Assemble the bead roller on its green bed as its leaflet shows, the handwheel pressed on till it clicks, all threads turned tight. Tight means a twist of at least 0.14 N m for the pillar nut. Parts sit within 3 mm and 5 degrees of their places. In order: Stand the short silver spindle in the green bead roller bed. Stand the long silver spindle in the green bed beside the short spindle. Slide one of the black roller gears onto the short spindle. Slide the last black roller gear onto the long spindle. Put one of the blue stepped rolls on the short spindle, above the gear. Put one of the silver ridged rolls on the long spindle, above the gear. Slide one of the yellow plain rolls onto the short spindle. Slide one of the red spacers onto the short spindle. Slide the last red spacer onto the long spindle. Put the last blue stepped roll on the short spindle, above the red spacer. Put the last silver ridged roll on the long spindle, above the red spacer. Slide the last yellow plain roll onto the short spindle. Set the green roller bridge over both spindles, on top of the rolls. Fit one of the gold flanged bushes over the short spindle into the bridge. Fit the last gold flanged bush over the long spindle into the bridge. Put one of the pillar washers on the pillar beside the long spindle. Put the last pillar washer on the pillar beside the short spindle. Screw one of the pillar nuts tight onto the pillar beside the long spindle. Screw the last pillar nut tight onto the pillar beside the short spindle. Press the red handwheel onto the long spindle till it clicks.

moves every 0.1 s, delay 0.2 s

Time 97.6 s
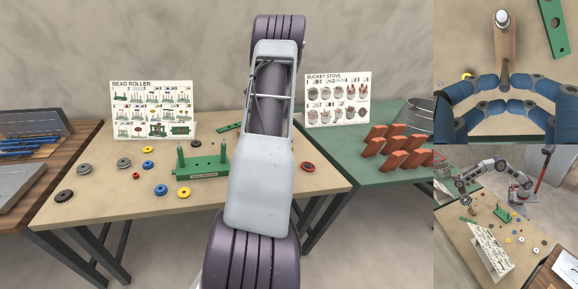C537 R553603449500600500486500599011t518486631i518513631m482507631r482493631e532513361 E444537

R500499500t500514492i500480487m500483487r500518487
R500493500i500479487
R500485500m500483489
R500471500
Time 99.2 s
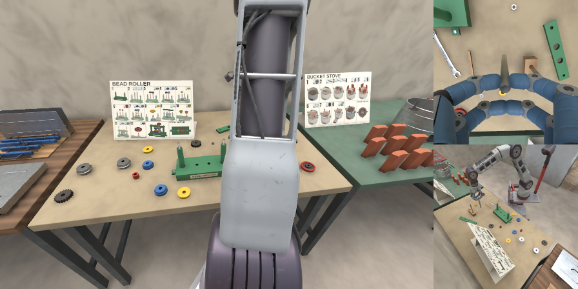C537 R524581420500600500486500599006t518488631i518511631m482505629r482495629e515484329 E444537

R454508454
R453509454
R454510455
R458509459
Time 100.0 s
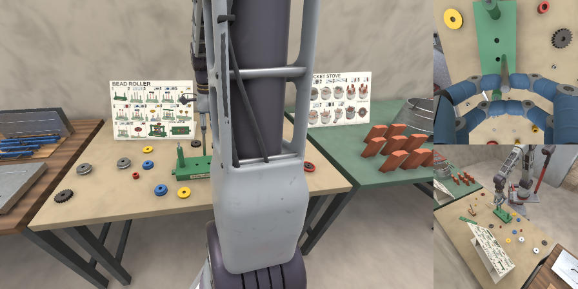C537 R488588384501600500486500599006t518488631i518511631m482505629r482495629e505474305 E444537

hold
hold
hold
R496505501
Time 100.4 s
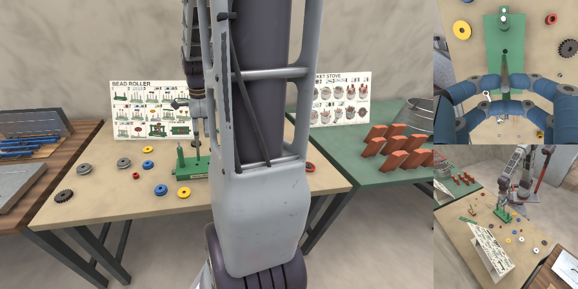C537 R485588381500600500486500599006t518488631i518511631m482505629r482495629e505474304 E444537

R493510502
R494513502
R497513500
R499512500
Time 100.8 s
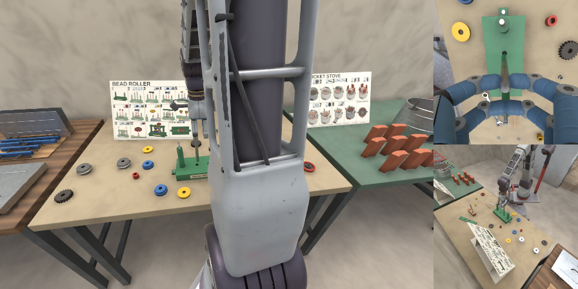C537 R483591382500600500487500599006t518488631i518511631m482505629r482495629e504475307 E444537

R500511500
R500512499
R500514498
R500514498
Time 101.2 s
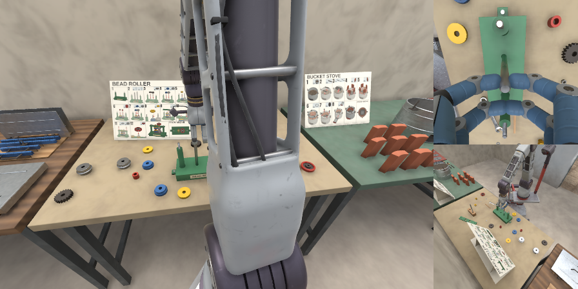C537 R483596382500600500487500599006t518488631i518511631m482505629r482495629e503476310 E444537

R501512499
R500507499
hold
hold
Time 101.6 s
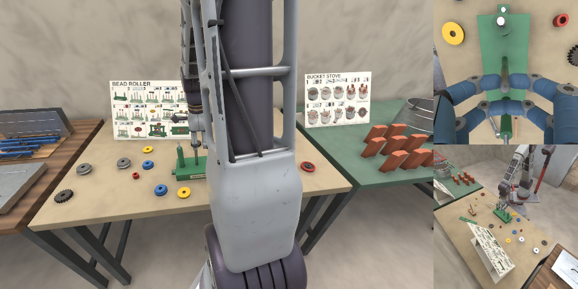C537 R483602381500600500487500599006t518488631i518511631m482505629r482495629e502476313 E444537

R500500500500499500500
hold
hold
R500501500t500510494i500484490m500487492r500513492
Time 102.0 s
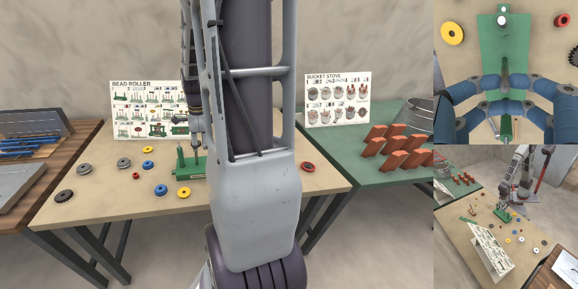C537 R483602381500600500486500599007t518488631i518511631m482506629r482494630e502476313 E444537

Rt500504498i500494497m500495497r500505497
R500500500t500499500i500500501m500499500r500501500
Ri500501500m500501500r500499500
Rt500499500
Rt500499499i500501499m500501499r500499499
Rt500497499i500503499m500502499r500498499
Rt500493500i500507500m500508500r500492500
Rt500491500i500509500m500512501r500488501
Rt500494500i500507500m500512501r500489501
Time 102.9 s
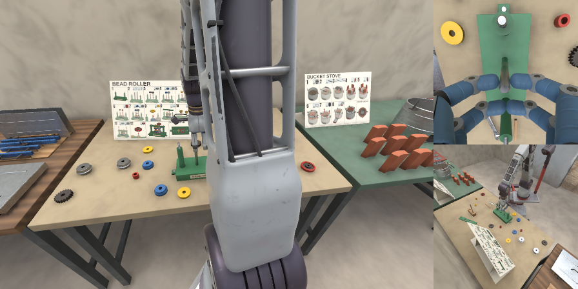C537 R483602381500600500486500599015t518484630i518515631m482509629r482491629e502476313 E444537

Rt500499500i500503500m500508501r500492501
Rt500501500
hold
hold
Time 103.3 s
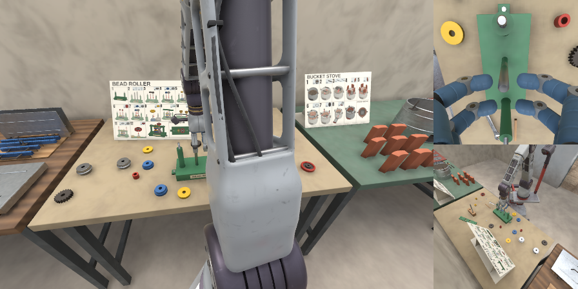C537 R483602381500600500486500599026t518479630i518521631m482520630r482480630e502476313 E444537

hold
hold
R500499500
R501493500
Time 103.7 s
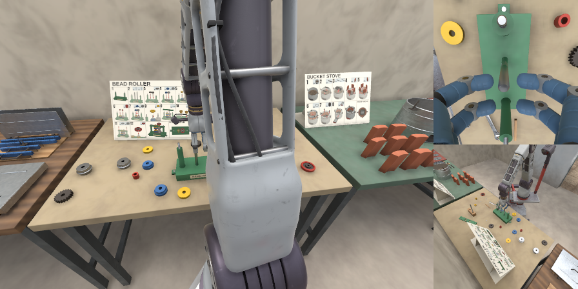C537 R483602381500600500486500599026t518479630i518521631m482521630r482479630e502476313 E444537

R501486500
R501476501
R503469503
R512468513
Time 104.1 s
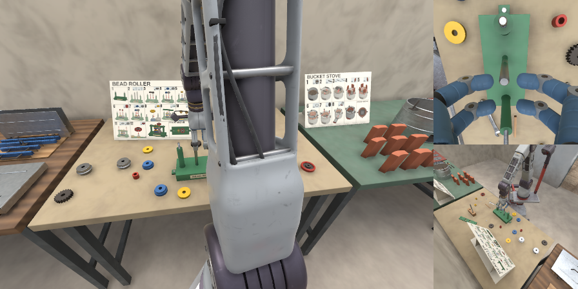C537 R483597381500600500486500599026t518479630i518521631m482521630r482479630e503475309 E444537

R522474525
R533480537
R539485543
R542490547
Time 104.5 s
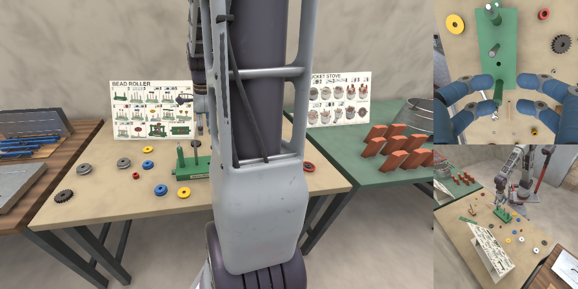C537 R492585391500600500486500599026t518479630i518521631m482521630r482479630e506475310 E444537

R542493547
R543496548
R543497547
R543498548
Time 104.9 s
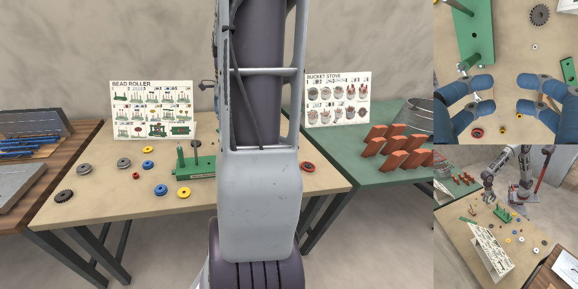C537 R510581410500600500486500599026t518479630i518521631m482521630r482479630e511481324 E444537

R542499548
R542500548
R541501546
R538501542
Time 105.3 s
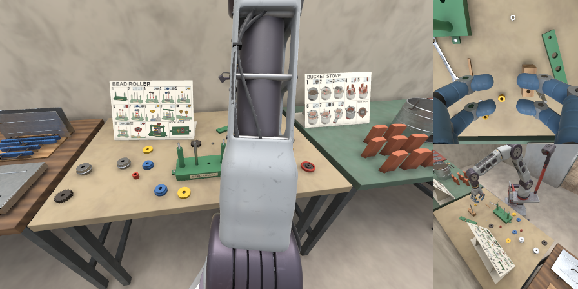C537 R528581431500600500485500599026t518479630i518521631m482521630r482479630e518491341 E444537

R532502535
R522501525
R514501516
R506500507
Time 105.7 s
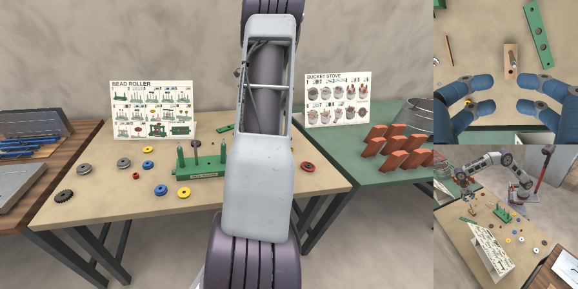C537 R541581446500600500485500599026t518479630i518521631m482521630r482479630e525503354 E444537

hold
R500500500
hold
R499501500
R496503499
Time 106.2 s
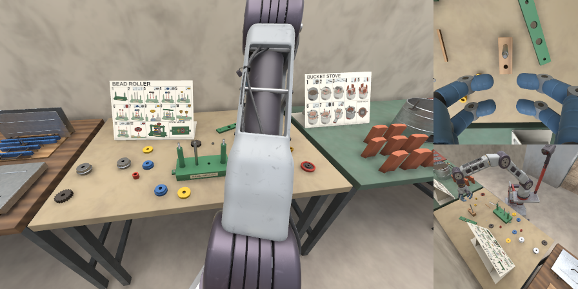C537 R543581448500600500485500599026t518479630i518521631m482521630r482479630e526505355 E444537

R492506499
R489513498
R488520498
R492524499
